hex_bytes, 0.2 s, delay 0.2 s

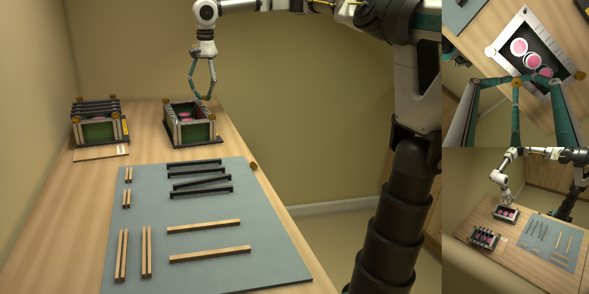R -52 376 1180, 0 100 -1, -52 0 85, 20, tips 0 -14 199, 16 9 199, -15 9 199. Base. Camera 521, 0 44 90, 100 -1 0

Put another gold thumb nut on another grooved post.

7169A8861801803736F77800800800800800800800800800800800800
